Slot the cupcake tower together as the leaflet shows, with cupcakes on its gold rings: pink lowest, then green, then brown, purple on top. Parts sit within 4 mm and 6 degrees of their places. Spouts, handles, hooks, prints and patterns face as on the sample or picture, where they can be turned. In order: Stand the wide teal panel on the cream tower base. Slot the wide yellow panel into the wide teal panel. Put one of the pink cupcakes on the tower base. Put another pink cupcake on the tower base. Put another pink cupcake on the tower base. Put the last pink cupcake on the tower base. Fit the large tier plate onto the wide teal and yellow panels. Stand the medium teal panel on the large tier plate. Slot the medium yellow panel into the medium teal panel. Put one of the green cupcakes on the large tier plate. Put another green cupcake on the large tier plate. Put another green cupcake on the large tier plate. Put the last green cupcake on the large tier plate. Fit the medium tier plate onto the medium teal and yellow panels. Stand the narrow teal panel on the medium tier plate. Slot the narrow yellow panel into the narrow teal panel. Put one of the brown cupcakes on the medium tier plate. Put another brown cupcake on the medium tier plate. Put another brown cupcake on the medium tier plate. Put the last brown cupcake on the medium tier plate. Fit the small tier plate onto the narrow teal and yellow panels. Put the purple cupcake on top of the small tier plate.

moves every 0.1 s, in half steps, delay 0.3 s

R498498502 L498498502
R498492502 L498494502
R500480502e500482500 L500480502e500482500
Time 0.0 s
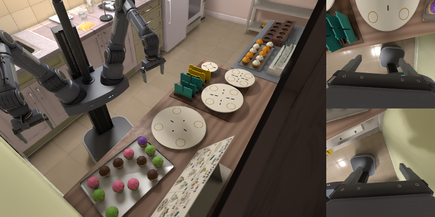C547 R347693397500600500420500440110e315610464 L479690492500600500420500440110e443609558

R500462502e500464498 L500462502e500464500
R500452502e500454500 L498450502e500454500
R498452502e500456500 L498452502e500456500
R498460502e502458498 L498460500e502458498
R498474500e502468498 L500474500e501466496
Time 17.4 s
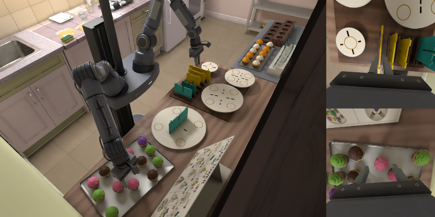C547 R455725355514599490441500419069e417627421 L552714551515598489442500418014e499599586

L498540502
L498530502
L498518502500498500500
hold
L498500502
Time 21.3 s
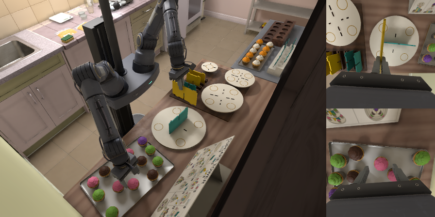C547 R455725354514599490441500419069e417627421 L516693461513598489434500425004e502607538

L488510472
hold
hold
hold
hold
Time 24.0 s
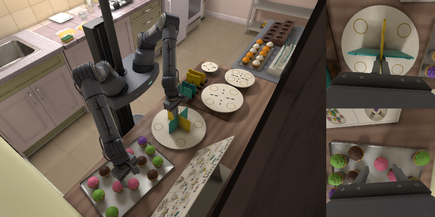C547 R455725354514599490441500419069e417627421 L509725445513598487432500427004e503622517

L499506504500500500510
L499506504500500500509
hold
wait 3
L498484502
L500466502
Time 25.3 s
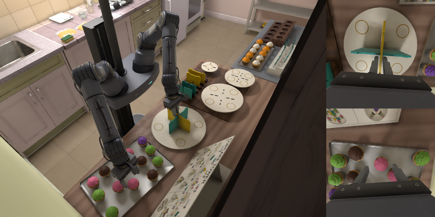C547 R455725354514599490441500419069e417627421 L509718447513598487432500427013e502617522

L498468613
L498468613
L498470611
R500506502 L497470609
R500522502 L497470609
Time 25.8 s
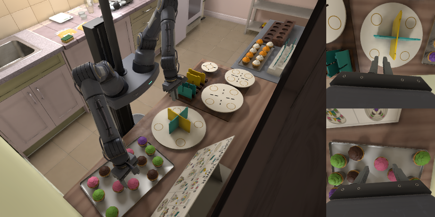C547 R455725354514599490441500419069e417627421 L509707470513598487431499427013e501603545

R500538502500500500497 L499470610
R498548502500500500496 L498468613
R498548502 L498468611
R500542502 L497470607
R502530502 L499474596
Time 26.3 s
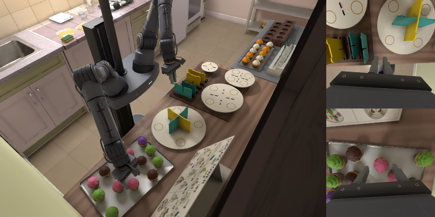C547 R455731354514599490441500419069e418631419 L508700498513598487432499427013e495596573

L499480576
R498500502 L499486547
R498498502500500500497 L500494520
hold
R500498502500500500497
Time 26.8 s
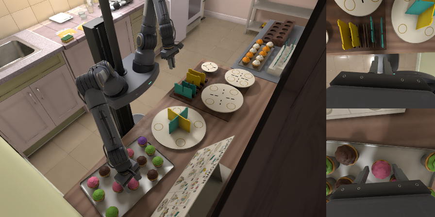C547 R455739354514599490441500419065e419635417 L507693521513598487432499427013e483596596

L498498502
R498496502498500500497
hold
R500498502500500500497
R500498502
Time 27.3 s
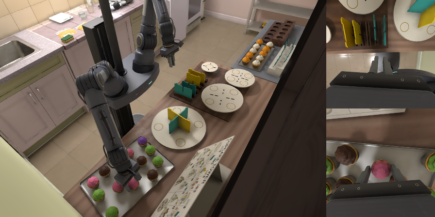C547 R455739354514599490441500419057e419635417 L507693522513598487432500427013e483596596

hold
R498498502500500500497
hold
hold
R500498502500500500497
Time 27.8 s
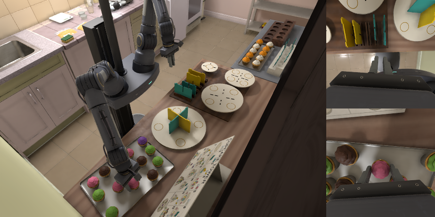C547 R455739354513599490441500419053e419635417 L507693522513598487432500427013e483596596

R500498502500500500490
hold
R498498502500500498505
hold
hold
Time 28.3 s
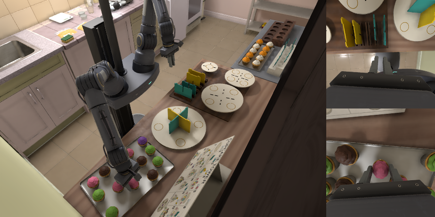C547 R455739354513599490441500419045e419635417 L507693522513598487432500427013e483596596

R500498502500500500507
hold
hold
R498498500498500500500
hold
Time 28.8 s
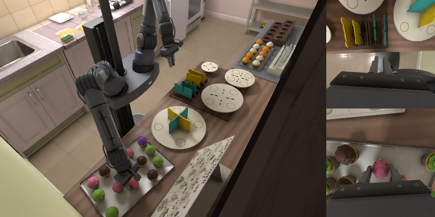C547 R455739354514599491441501419051e419635417 L507693522513598487432500427013e483596596

R498498502
R498498502500500500497
R498498502500500500496
hold
hold
R500498502500500500503
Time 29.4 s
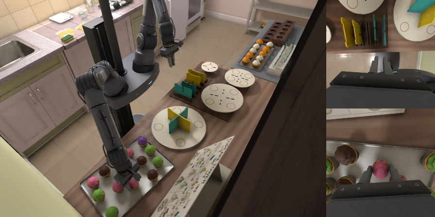C547 R455739354514598490441500419047e419635417 L507693522513598487432500427013e483596596

hold
hold
hold
hold
hold
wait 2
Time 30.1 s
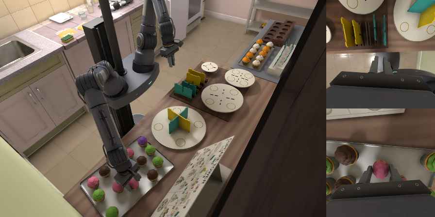C547 R455739354514599490441500419049e419635417 L507693522513598487432500427013e483596596

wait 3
R504478509
R511454516
R529430531
R543418544
R551410553
R552408555
R556412558
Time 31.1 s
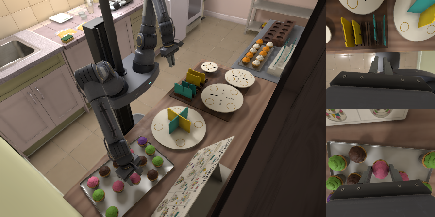C547 R460727360514598490441500419049e420626423 L507693522513598487432500427013e483596596

R559420562
R567432568
R570448574
R577462580
R582478584
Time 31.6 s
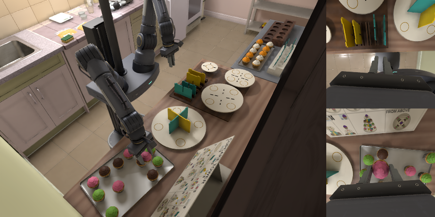C547 R475706375514598490441500419049e422613435 L507693522513598487432500427013e483596596

R580494582
R582504584
R581508582
R582510584
R580508582
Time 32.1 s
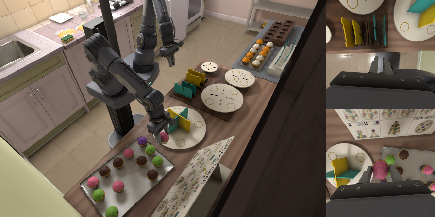C547 R496701396514599490441500419049e430609443 L507693522513598487432500427013e483596596

R582508586
R580508584
R580510584
R580512582
R579518578
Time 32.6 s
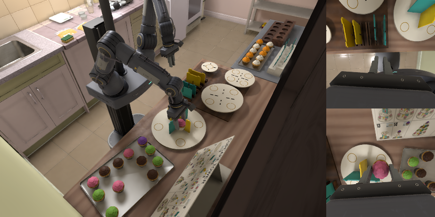C547 R518704418514599490441500419049e444611450 L507693522513598487432500427013e483596596

R576534577
R567552570
R551576553
R534592536
R516580517
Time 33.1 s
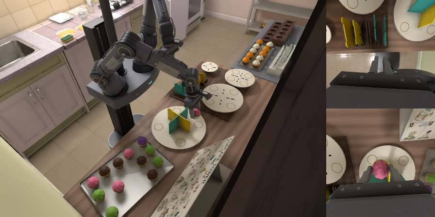C547 R537712438513599490441500419049e461618459 L507693522513598487432500427013e483596596

R504560507
R498530500
R496510499
hold
hold
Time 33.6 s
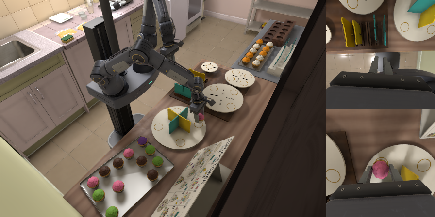C547 R542730443514599490441500419049e470628461 L507693522513598487432500427013e483596596

hold
hold
hold
R496498499
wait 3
R498512498
R500528498
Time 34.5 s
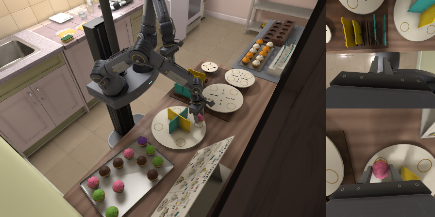C547 R542730443514599490441500419049e470628460 L507693522513598487432500427013e483596596

R498532498
R498524498500500500520
R498512500
R498504500
hold
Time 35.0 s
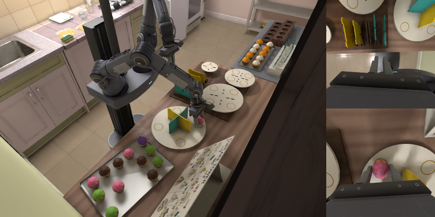C547 R542736443514599490441500419049e472631460 L507693522513598487432500427013e483596596

hold
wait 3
R498478500
R498452500
R498422500
R496404499
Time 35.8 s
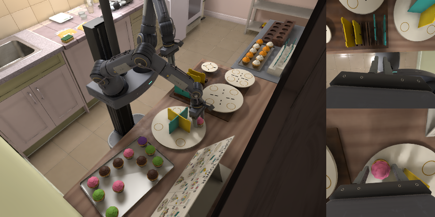C547 R542737443514599490441500419069e472631460 L507693522513598487432500427013e483596596

R484400489500504500500
R469408476500506500500
R444440452500510500500
R422470436500514500500
R410496426500516500500
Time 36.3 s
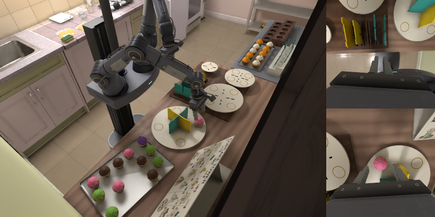C547 R540715441514599490440500420069e463619461 L507693522513598487432500427013e483596596

R410506428500514500500
R412512428500514502500
R412514428500516502500
R410516428500516500500
R415514429500514500500
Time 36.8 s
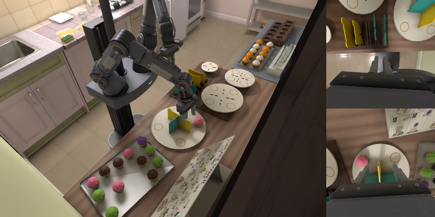C547 R521710424513598488431500428069e449612453 L507693522513598487432500427013e483596596

R415512429500516500500
R412514428500516500500
R410514428500516500500
R410514428500516500500
R415514429500514500500
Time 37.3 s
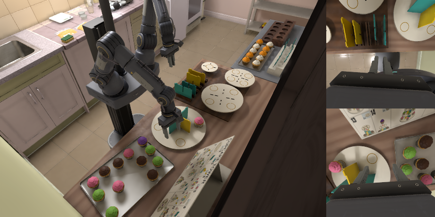C547 R499714405511599487421500439069e438610446 L507693522513598487432500427013e483596596

R415514429498514500500
R415512429498516500500
R413512430500516500500
R415514431500514500500
R413514430500514500500
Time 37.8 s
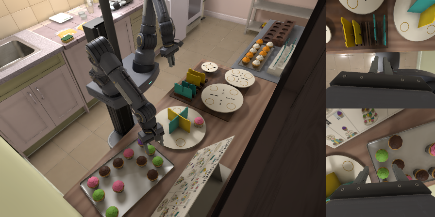C547 R476719385509599485413500450069e429612439 L507693522513598487432500427013e483596596

R415514431500516500500
R413514430500516500500
R415512429498516500500
R420512434498514500500
R435510448500512502500
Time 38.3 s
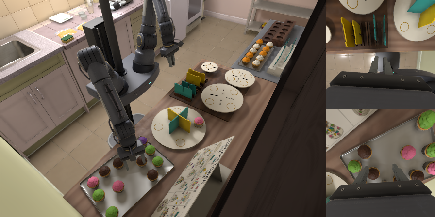C547 R454723366507599485407501462069e421618430 L507693522513598487432500427013e483596596

R452506465500508500500
R476502484
R491498496
hold
hold
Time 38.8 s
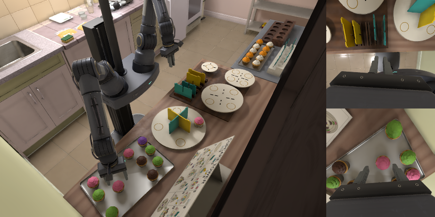C547 R437726352505599484404500472069e416624424 L507693522513598487432500427013e483596596

hold
hold
R501498504
hold
R501496504
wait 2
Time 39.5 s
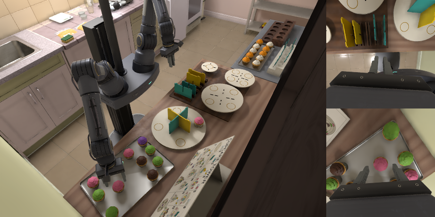C547 R437726352505599484404500472069e416624424 L507693522513598487432500427013e483596596

hold
R500514502
R500530502500500500497
R500546502
R500548500
R500546500
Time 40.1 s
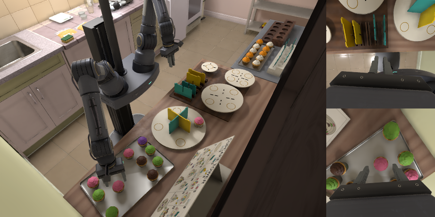C547 R437727352505599484404500472069e417625423 L507693522513598487432500427013e483596596

R500536500498502500497
R498520502
R498506502500500500497
hold
R500498502500500500497
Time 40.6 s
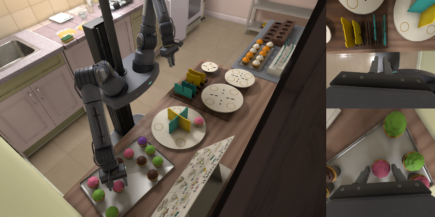C547 R437739351505599484404500473063e419631419 L507693522513598487432500427013e483596596

hold
R500496502500500500497
hold
hold
R498498502498500500497
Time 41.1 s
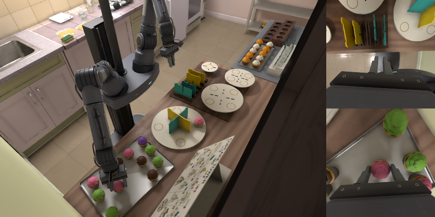C547 R437739351505599484404500473057e419631419 L507693522513598487432500427013e483596596

hold
R498498502500500500500
hold
hold
R506480511
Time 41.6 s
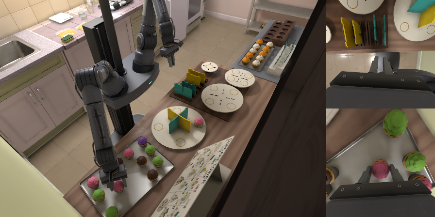C547 R437739351505599484404500472052e419631419 L507693522513598487432500427013e483596596

R513460524
R530442549
R545438573
R554436585
R554438585
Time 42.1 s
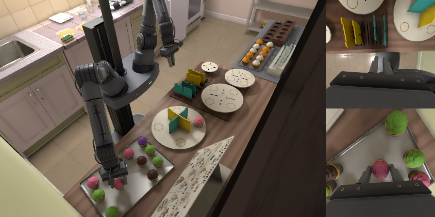C547 R440733356505599484404500473052e419625424 L507693522513598487432500427013e483596596

R554442589
R555448591
R557456593
R558462595e500466549
R562468598
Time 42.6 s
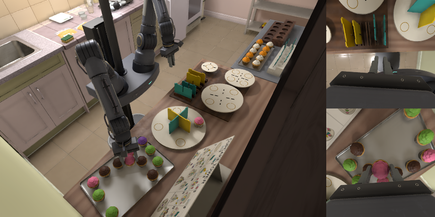C547 R454718379505599483404500473052e421609440 L507693522513598487432500427013e483596596

R563474600
R560482598
R560484598
R562484598
R563484600
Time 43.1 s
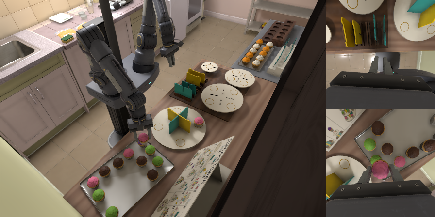C547 R470710404505599483404500473052e423601453 L507693522513598487432500427013e483596596

R563484602
R561482600
R563484600
R560486598
R560484598
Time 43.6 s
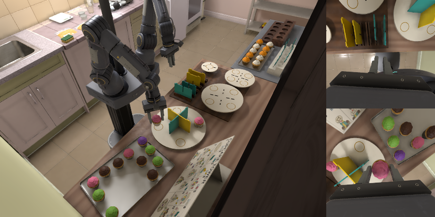C547 R486706430505599483404500473052e428598463 L507693522513598487432500427013e483596596

R563484600
R563494600
R560508596
R552538586
R543566571
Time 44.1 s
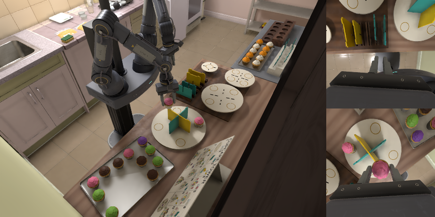C547 R502703456504599483404500473052e438599473 L507693522513598487432500427013e483596596

R525592546
R513600522
R501586506
R498562500
R496534501
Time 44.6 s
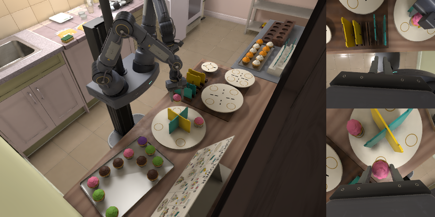C547 R512722471504599484404499473052e456607482 L507693522513598487432500427013e483596596

hold
hold
hold
hold
hold
R497498496
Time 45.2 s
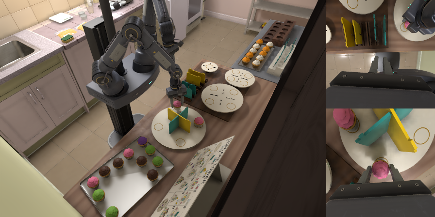C547 R512730472504599484404500473052e461611483 L507693522513598487432500427013e483596596

hold
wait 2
R496512501
R494526501
R494532499
R498526500500500500517
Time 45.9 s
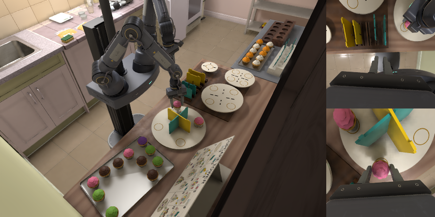C547 R512731471505599484404500472052e461611483 L507693522513598487432500427013e483596596

R498514500
hold
hold
hold
hold
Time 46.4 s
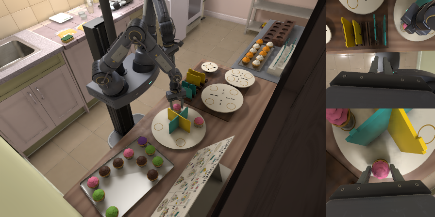C547 R512737471504599484404500473069e465614483 L507693522513598487432500427013e483596596

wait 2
R498476500
R498452500
R498424500
R493406495500502500500
R472412473500506500500
R449432449500506500500
